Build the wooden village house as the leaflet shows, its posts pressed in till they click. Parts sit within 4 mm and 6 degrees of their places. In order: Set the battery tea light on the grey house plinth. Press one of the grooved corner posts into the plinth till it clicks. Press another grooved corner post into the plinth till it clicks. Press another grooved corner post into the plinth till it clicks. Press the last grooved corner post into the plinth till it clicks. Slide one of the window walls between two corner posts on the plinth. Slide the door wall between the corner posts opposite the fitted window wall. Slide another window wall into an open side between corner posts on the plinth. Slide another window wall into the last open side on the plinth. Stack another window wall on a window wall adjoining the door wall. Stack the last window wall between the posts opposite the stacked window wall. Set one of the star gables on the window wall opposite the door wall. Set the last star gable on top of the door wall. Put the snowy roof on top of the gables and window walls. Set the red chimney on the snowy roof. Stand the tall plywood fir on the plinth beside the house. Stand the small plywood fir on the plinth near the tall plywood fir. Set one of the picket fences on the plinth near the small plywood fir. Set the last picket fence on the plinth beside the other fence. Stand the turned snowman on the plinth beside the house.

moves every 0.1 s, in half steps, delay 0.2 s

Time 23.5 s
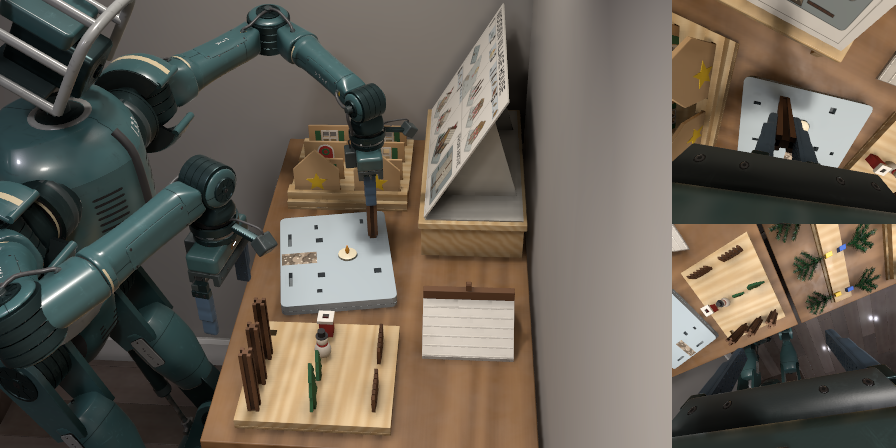C537 R443730511499600500470500405110e393685456 L498771632501600500507500400019e449704689

L500528500
L498528499
hold
hold
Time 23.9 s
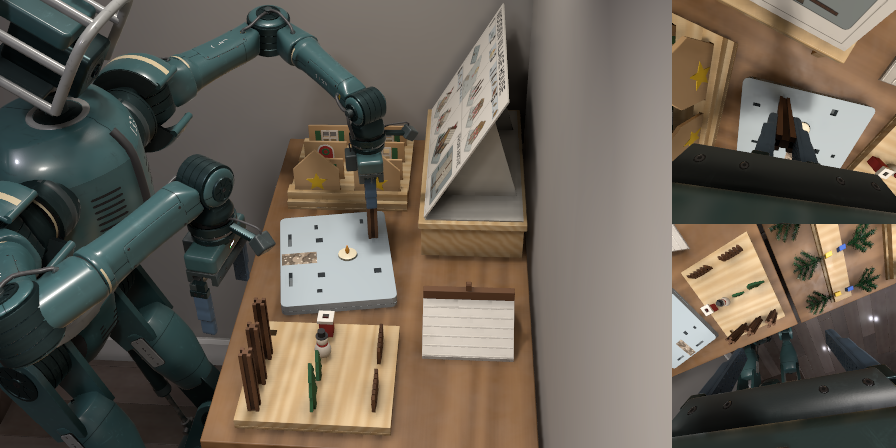C537 R442730511499600500470500405110e393685456 L498772632501600500507500400019e450704689

L498528499
L498526499
L498512499
L498498499
L498496499
hold
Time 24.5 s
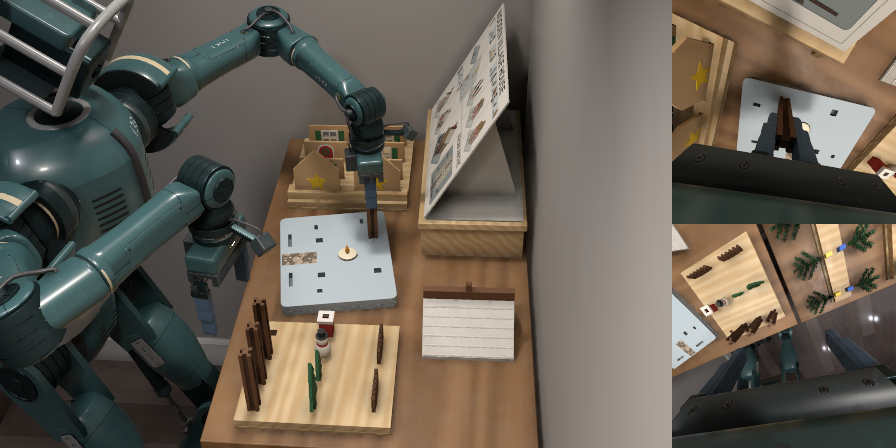C537 R443730511499600500470500405110e393685456 L498772632501600500507500400019e450705689

hold
hold
R500500500500500500474 L499496497500500500517
hold
L500496500
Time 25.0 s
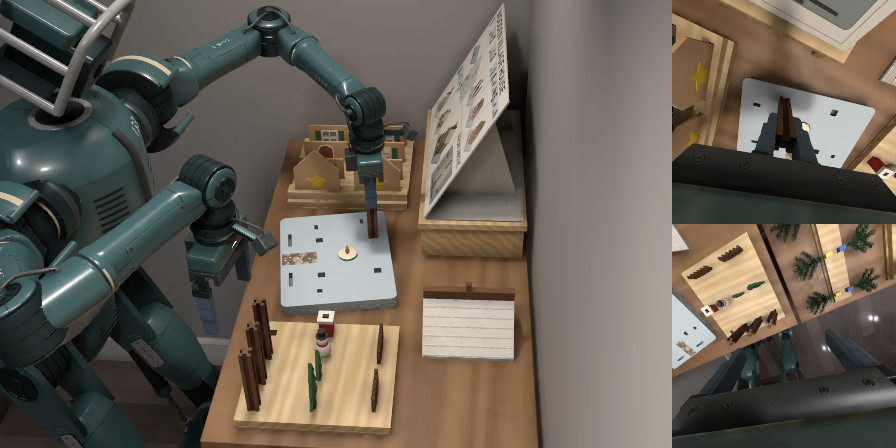C537 R443730511499600500470500405110e393685456 L498772632501600500507500400019e449705689

R500502500
hold
hold
R499500496 L500496500
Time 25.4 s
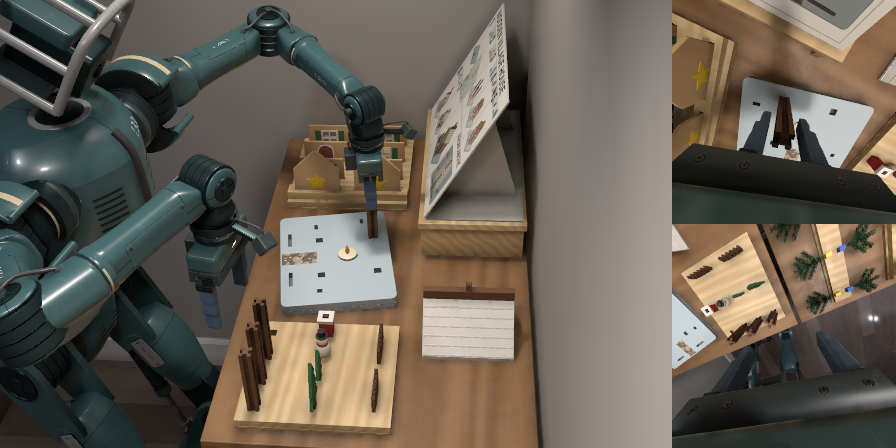C537 R443730511499600500470500405084e393685456 L498771632501600500507500400036e449704689

R500494477 L500474500e497488501
R501488451 L500448500e498480499
R501480426 L500426500
R500478411 L498418495
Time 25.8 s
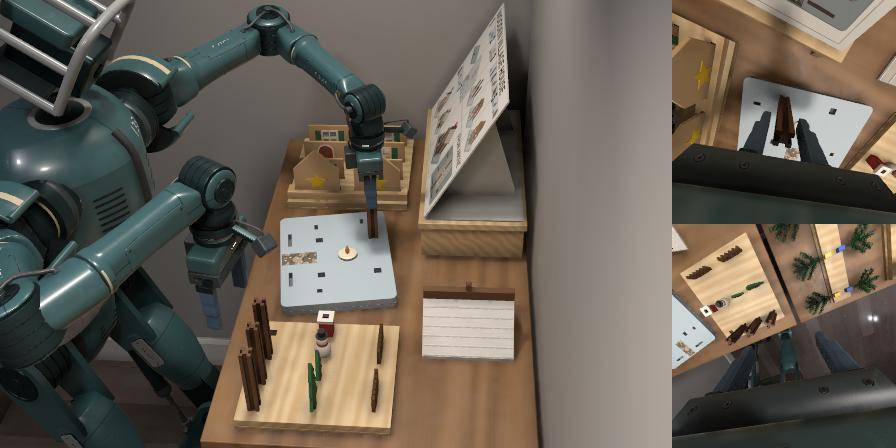C537 R443729510499600500470500405084e392685455 L498769632501600499507499400036e449703689

R500478404 L485430471500502500500
R500478404 L469448444502504501500
R501480413 L455470424502504501500
R501482426 L450486414499504502500e530476464
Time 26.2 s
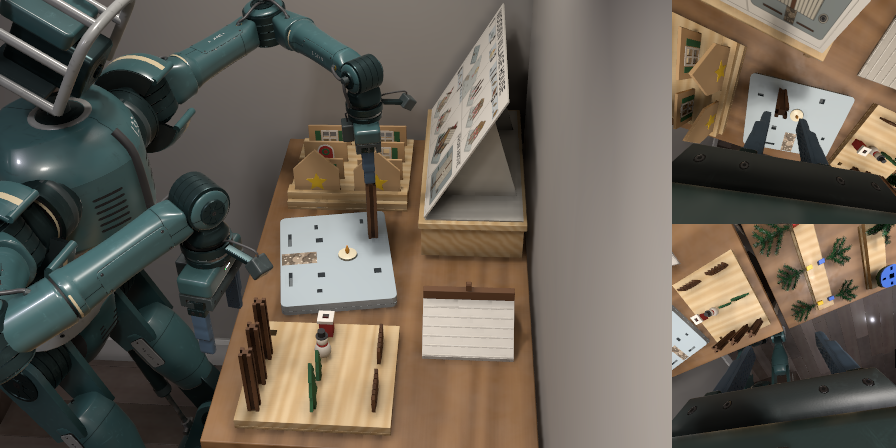C537 R443725492499600501470500405084e383688451 L497753629501600499507499400036e449699689

R501490445 L447498411499506502500
R500498464 L445502410500506500500
R502500482 L445504406500506500500
Re497492501 L447504406
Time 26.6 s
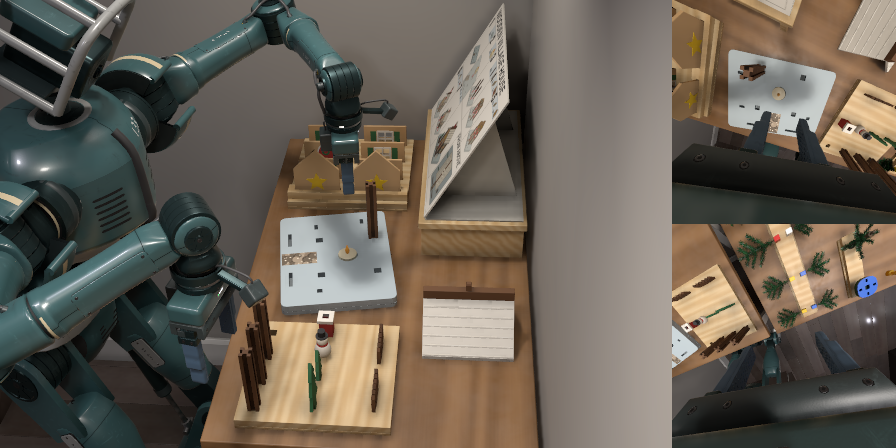C537 R444721477499600501470501405084e378690449 L488749614501600500504500400036e456694681

L446504408497504501500
L446504408497506501500e534484423
L446504408500506500500e532480412
L447504406500506500500e528482406
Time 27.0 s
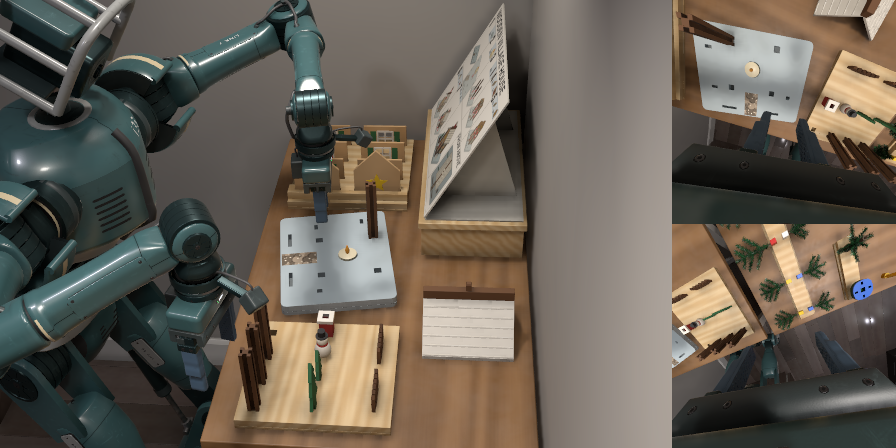C537 R444721474499600500470500405084e377690449 L474750592501600500500500400036e464691666

L448504409497506501500e520488403
L447504411497506501500
L450504414500504500500
L453508417500504500500
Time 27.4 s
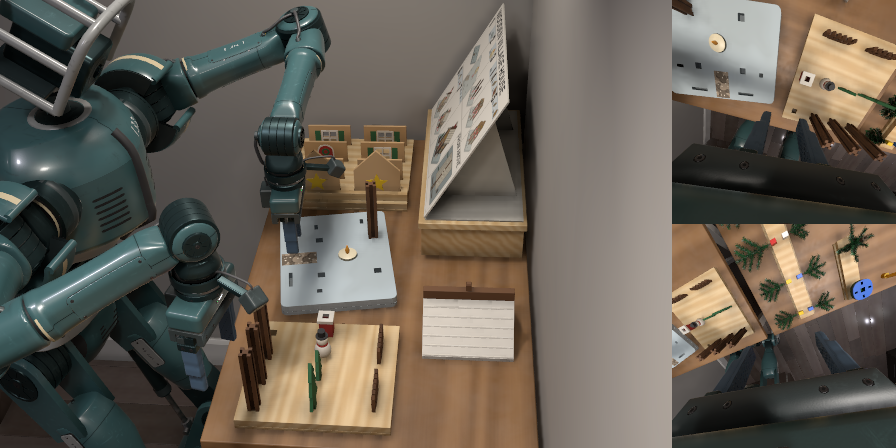C537 R444721474499600500470500405084e377690449 L462751571501600500495500400036e470688646

L459516426498504499500
L464524436498504499500
L479530465
L492532487
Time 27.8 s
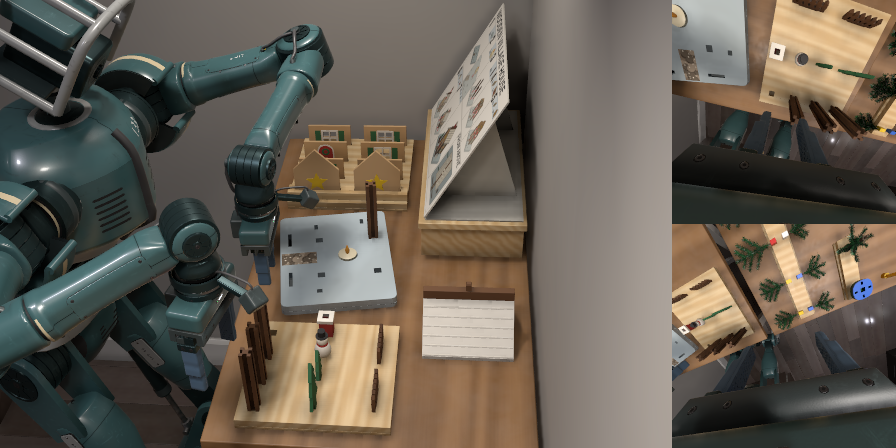C537 R444721474499600500470500405084e377690449 L452753553501600500492500400036e471688626

L500522500
L500508500
hold
L500500500500502500500
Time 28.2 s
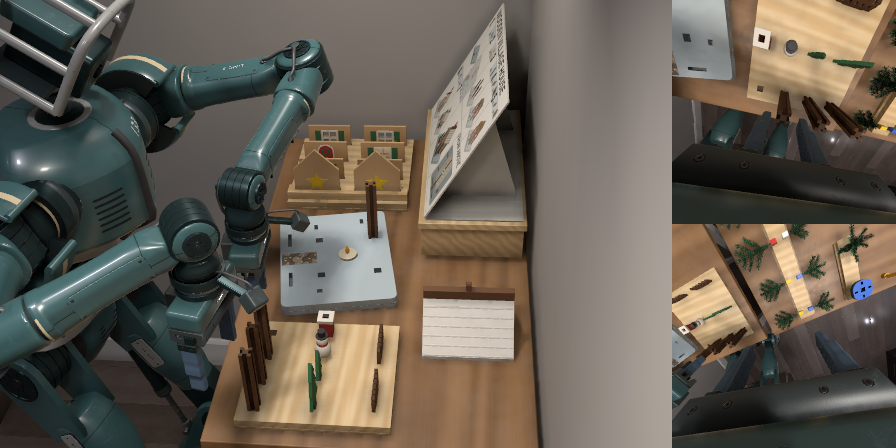C537 R444721474499600500470500405084e377690449 L449759549501600500491500400036e471691620

hold
hold
L499518502
L497538501499500502500e502516494
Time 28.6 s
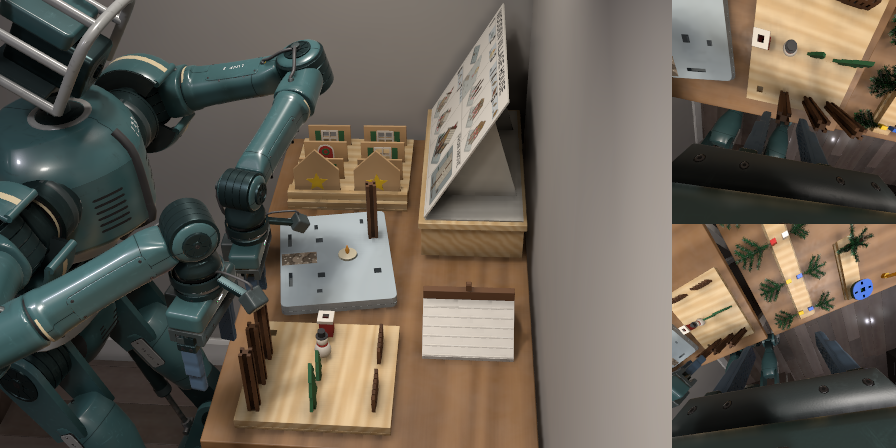C537 R444721474499600500470500405084e377690449 L449759549501600500490500400036e471691620

L496550501e503520492
L498552499
L500544500
L500532500
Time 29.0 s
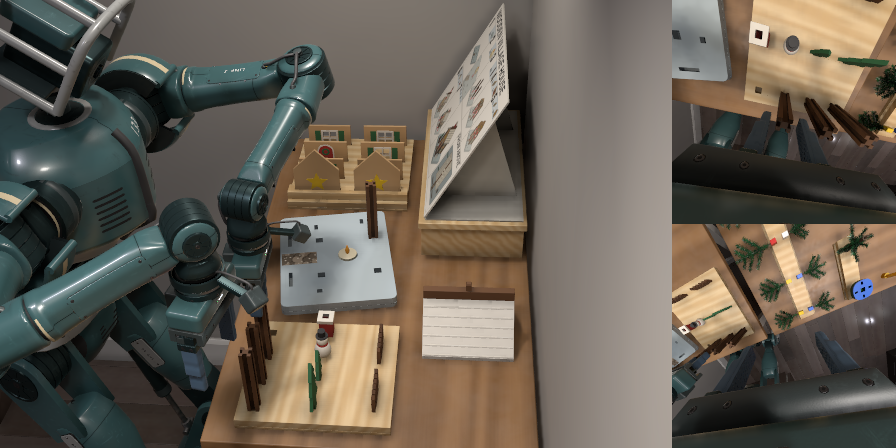C537 R444721474499600500470500405084e377690449 L448766549500600500490500400036e472694619

L500516500
L500506500
hold
hold
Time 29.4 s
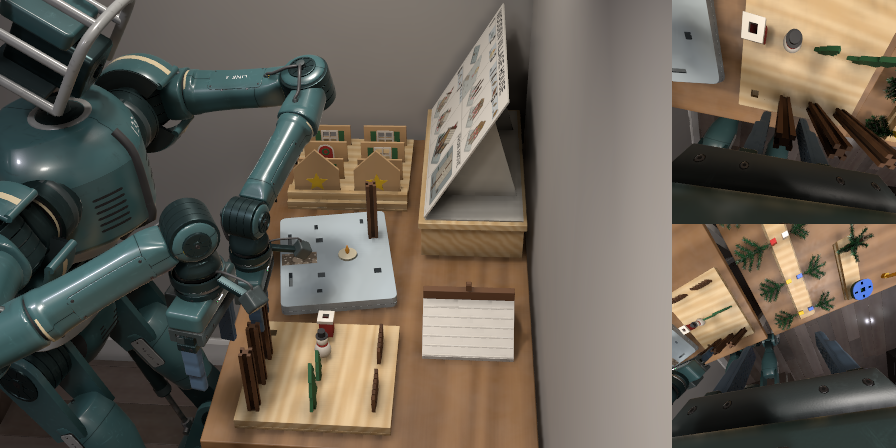C537 R444721474499600500470500405084e377690449 L448773549500600499490499400036e472698618

L500500500500500500464
hold
hold
hold
hold
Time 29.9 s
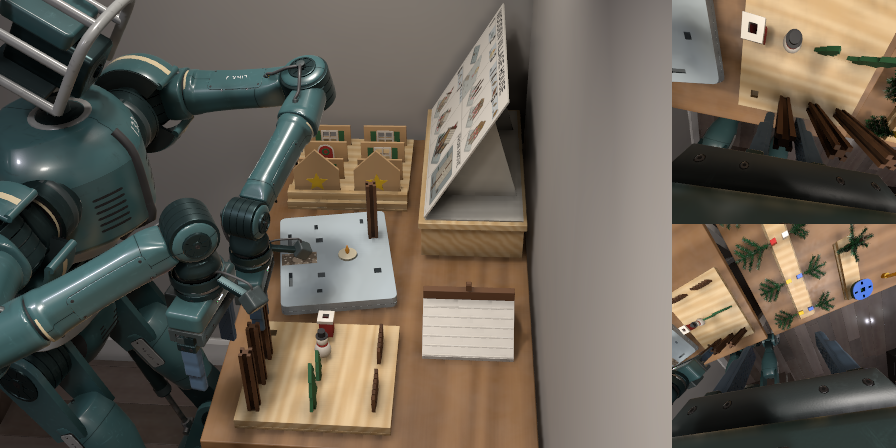C537 R444721474499600500470500405084e377690449 L448773549500600499490499400023e472698618

hold
L500486500
L502460501
L511442510
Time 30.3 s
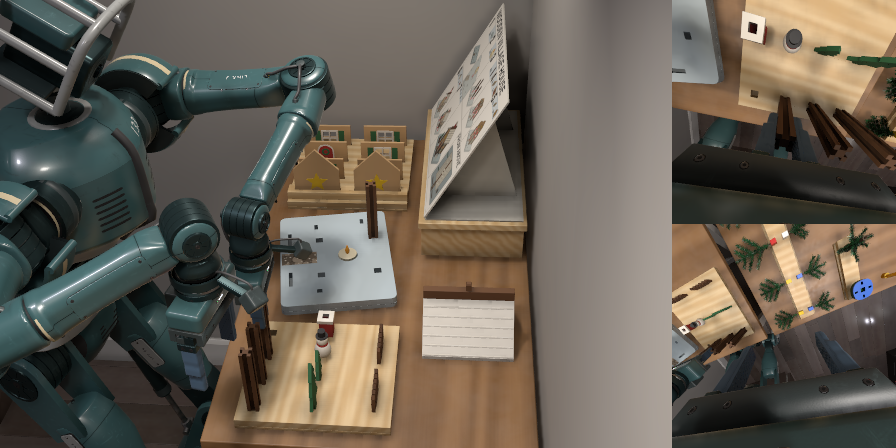C537 R444721474499600500470500405084e377690449 L448773549500600499490499400019e472698618

L526436528500498500500
L541442545500496500500
L554456558500496500500
L561472567502494501500
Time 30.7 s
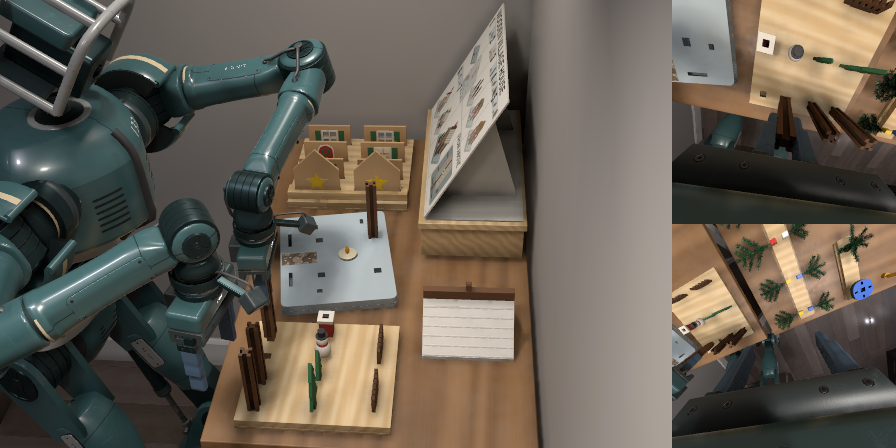C537 R444721474499600500470500405084e377690449 L452760553500600499491499400019e472692623

L563482572502494501500
L567488573500494500500e490498581
L568492576501494498500e486498576
L569494574501492498500
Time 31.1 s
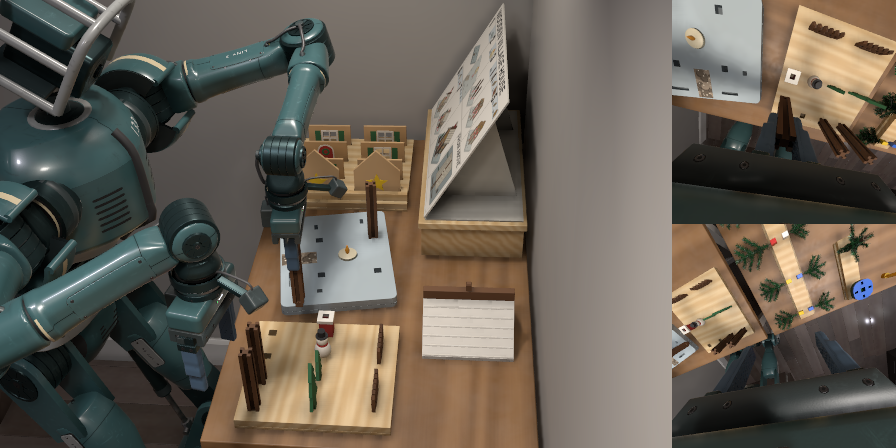C537 R444721474499600500470500405084e377690449 L465755567500600499495499400019e472690640

L569498574502492501500
R500500500 L567502573502494501500
L566506571500494500500
L563512567500494500500
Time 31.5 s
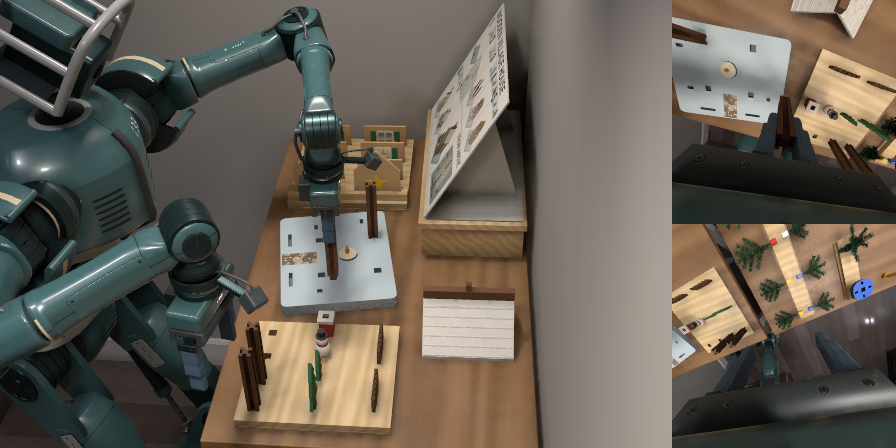C537 R444721474499600500470500405084e377690449 L481754583500600499501499400019e468691656

L559518566501494498500
L555528560501494498500e487512531
L546540550
L532542535500498500500
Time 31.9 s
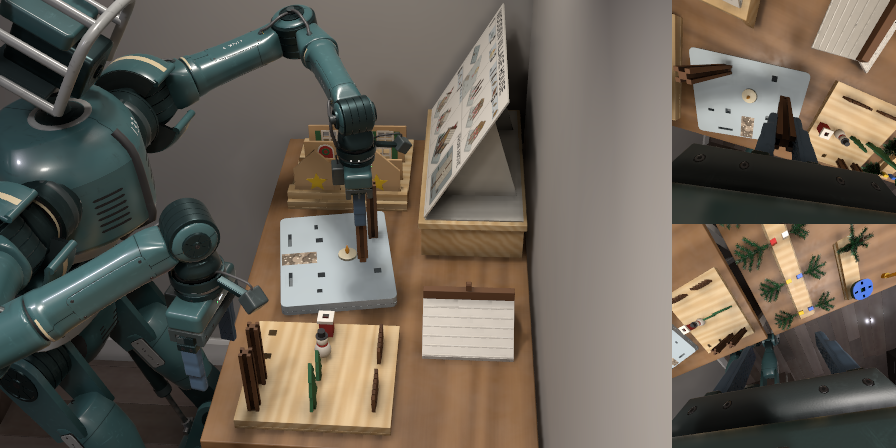C537 R444721474499600500470500405084e377690449 L494757598500600499505499400019e465695667

L515540516
L505528504
L500512500
hold
